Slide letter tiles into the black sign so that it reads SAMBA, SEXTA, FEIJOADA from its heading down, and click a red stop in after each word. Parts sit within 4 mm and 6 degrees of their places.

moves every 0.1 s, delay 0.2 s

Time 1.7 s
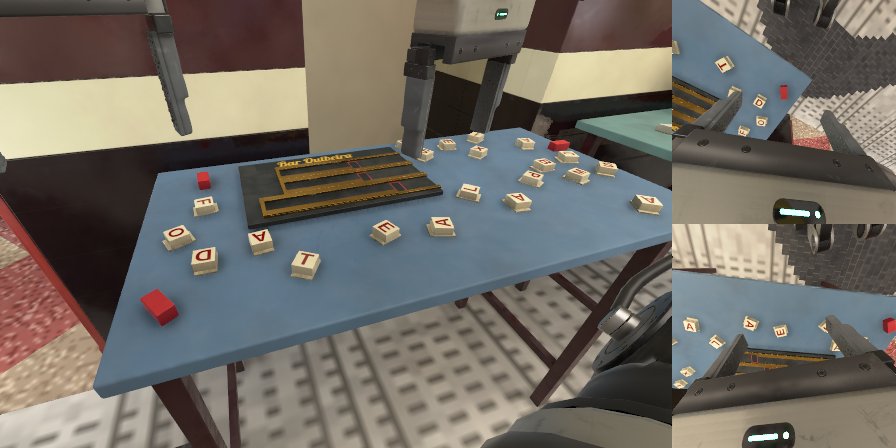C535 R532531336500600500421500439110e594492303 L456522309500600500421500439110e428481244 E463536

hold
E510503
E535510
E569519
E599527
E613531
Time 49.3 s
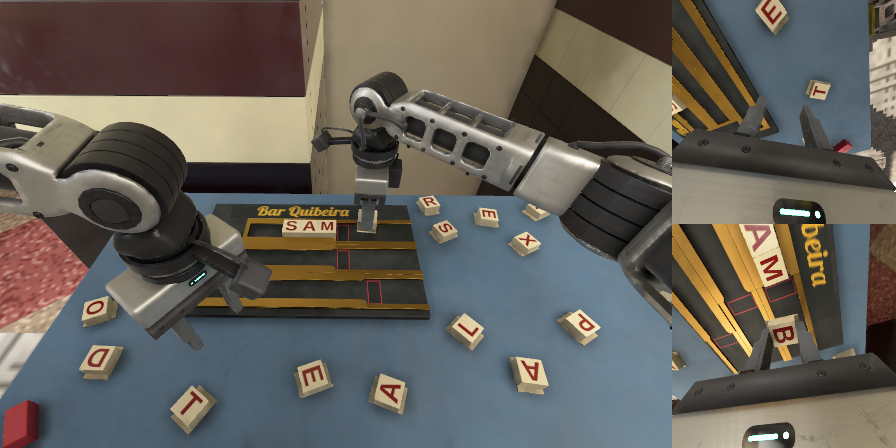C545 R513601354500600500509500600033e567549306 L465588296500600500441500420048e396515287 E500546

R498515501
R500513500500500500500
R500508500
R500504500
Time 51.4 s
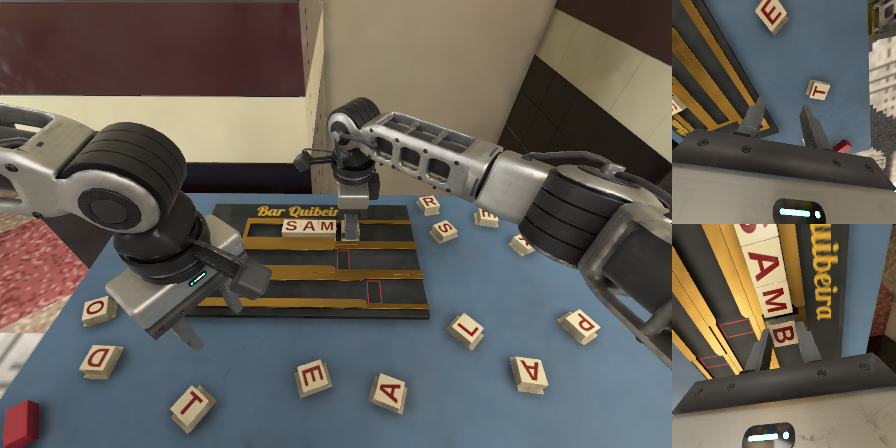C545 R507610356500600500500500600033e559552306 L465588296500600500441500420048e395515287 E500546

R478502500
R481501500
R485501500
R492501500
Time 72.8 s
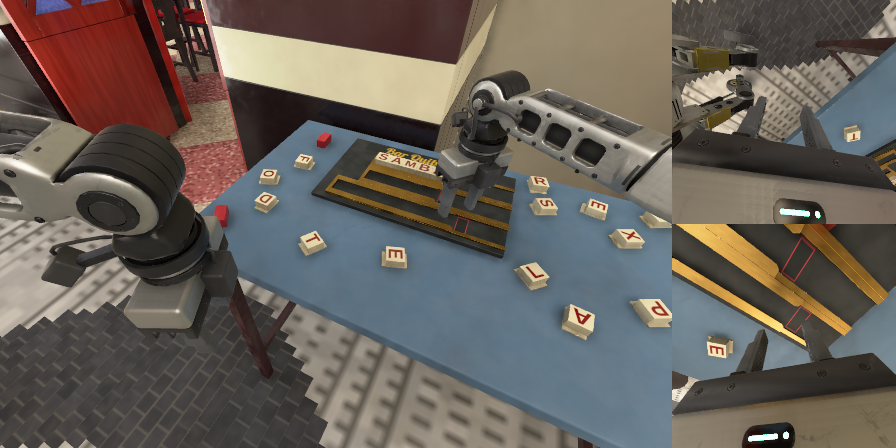C545 R558602362500600500594500535048e591547299 L464588297500600501500499600048e394518287 E500546

B549498445
R502501501 B556497437
B559496434
L501500500 B558496435
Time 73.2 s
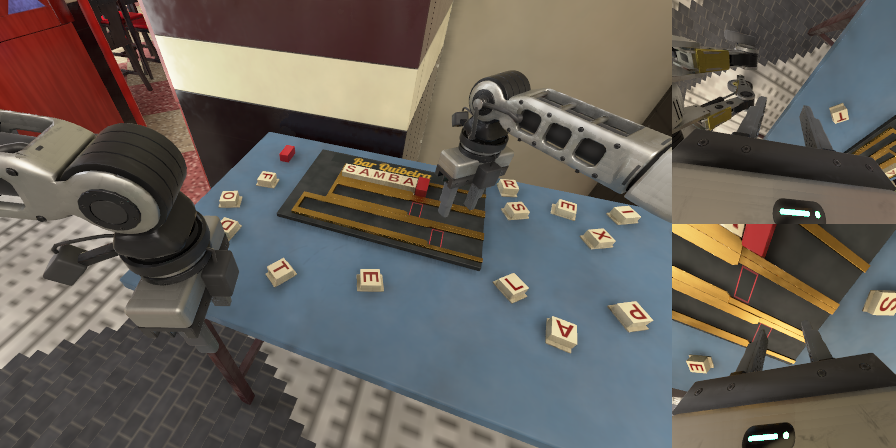C545 R558603362500600500594500535048e590547297 L465589296501600500501500600048e393518282 E500546

B552497441
B542498452
B529499467
B514499483
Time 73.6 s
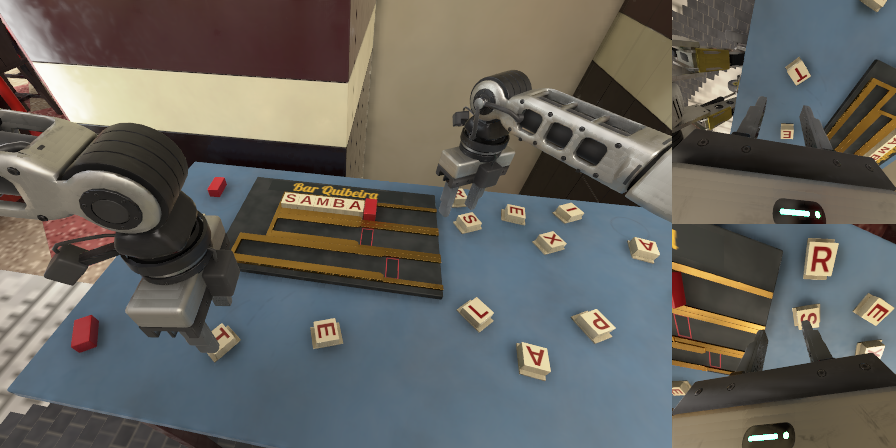C545 R558603362500600500594500535048e590547297 L465589296500600500501500600048e393518283 E500546

R498499499 L499499498
hold
hold
hold
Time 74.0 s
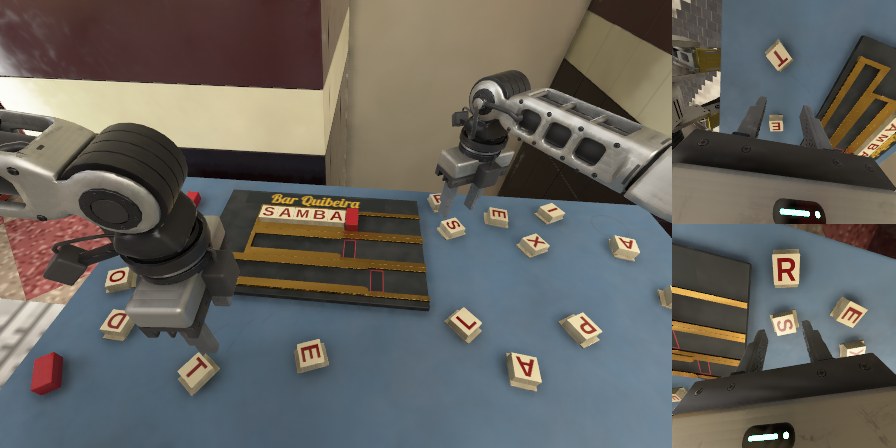C545 R558603362500600500594501535048e592547298 L465589296500600500501500600048e395518288 E500546

hold
hold
R502510498
R503521496
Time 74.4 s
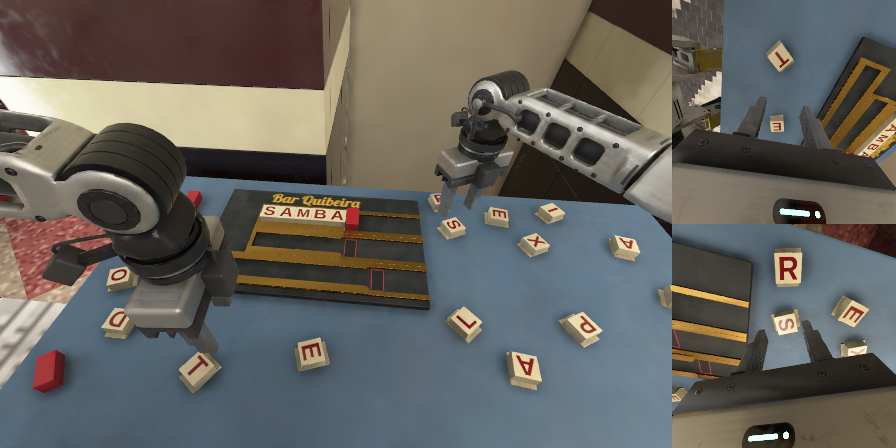C545 R558603362500600500594500535048e591547298 L465588296500600500501500600048e394518287 E500546

R503526496
R502522498
R501514499
R500507500500500500474
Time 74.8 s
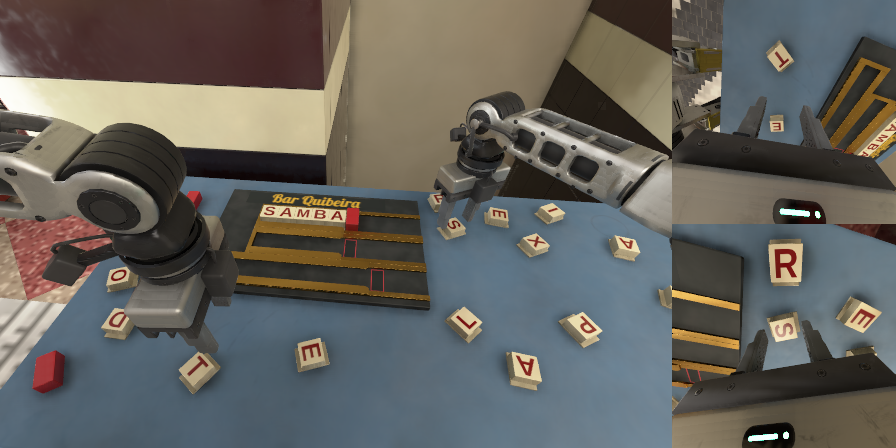C545 R559611361500600500594500535048e592550297 L465588296500600500501500600048e394518287 E500546

hold
hold
hold
R500498500
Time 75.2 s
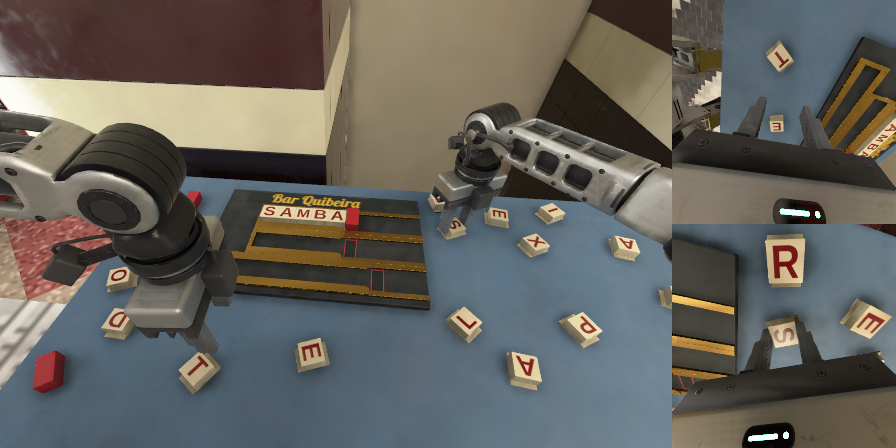C545 R559614361500600500594500535033e591552297 L465588296500600500501500600048e394518287 E500546

R500488500
R498478500500499500500
R490474498500494500500
R478476494500486500500
R462482489500475500500
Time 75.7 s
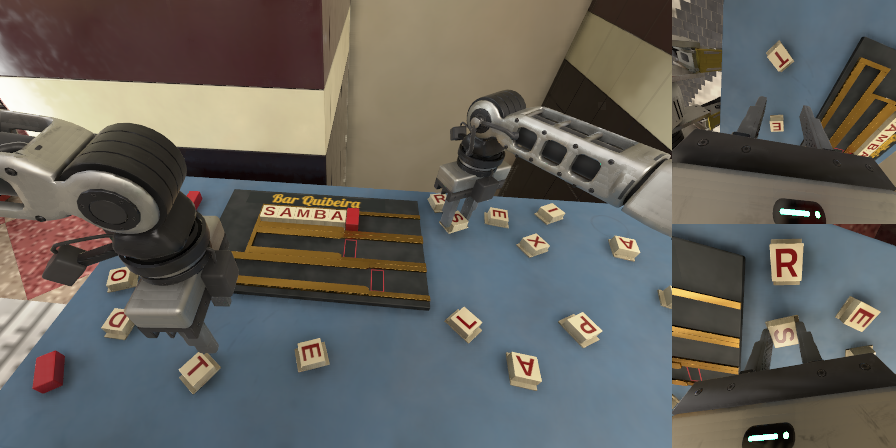C545 R558608361500600500593500537033e592550297 L465588296500600500501500600048e394518287 E500546

R450489485500466500500
R443495484500462500500
R441498484500461500500
R443500484500463500500
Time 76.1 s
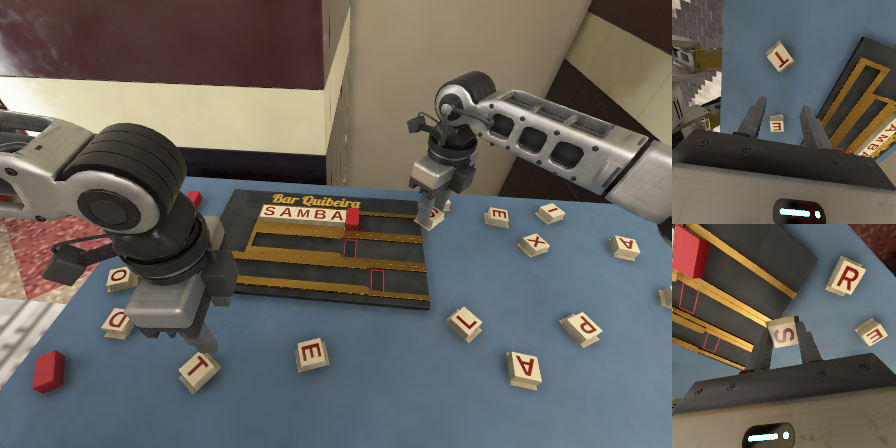C545 R541601356500600500571500570033e589547300 L465589296500600500501500600048e394518287 E500546

R448500485500466500500
R459503488500472500500
R470506492500479501500
R482510495499488501500
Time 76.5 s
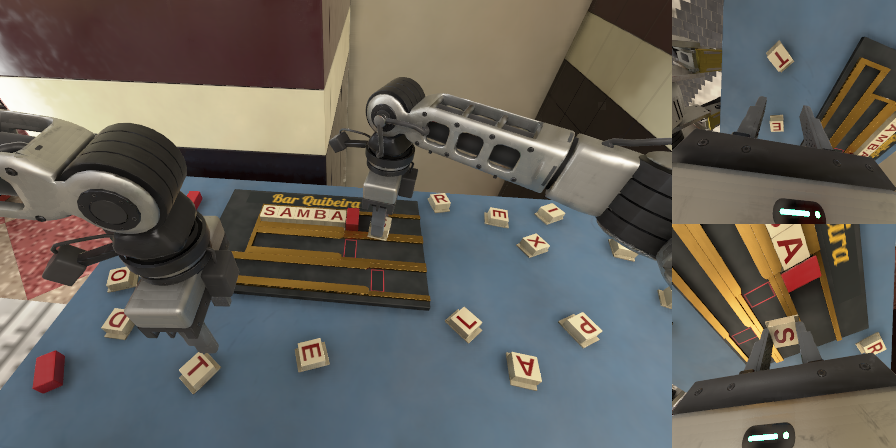C545 R518601349500600500525500597033e576547305 L465589296500600500501500600048e394518287 E500546

R491513497499494500500
R497514499500498500500
R499513500
R501509500
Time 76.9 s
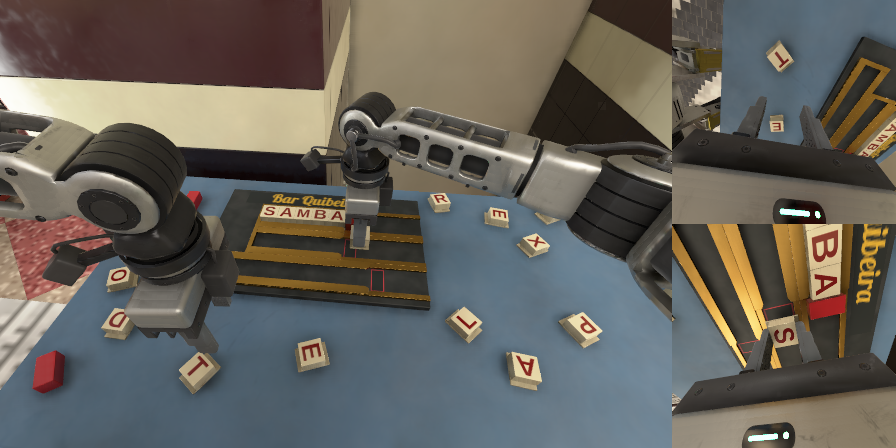C545 R511605347500600499509501600033e570549306 L465589296500600500501500600048e395518287 E500546

R501504500
hold
hold
hold
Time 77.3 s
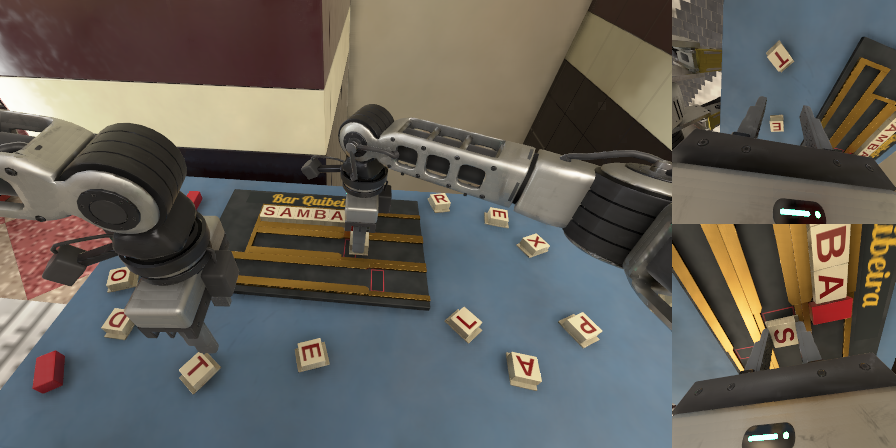C545 R511609347500600500509500600033e570551305 L465589296500600500501500600048e394518287 E500546

hold
hold
R499502499
R499503497
R499505497
R500507499
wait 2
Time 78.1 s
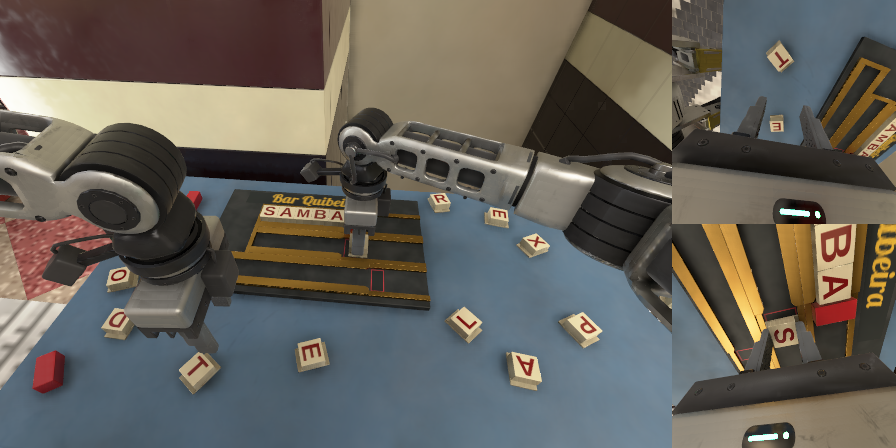C545 R511610346500600500509500600033e570551305 L465588296500600500501500600048e394518287 E500546

hold
R494502501
R486502502
R479502502
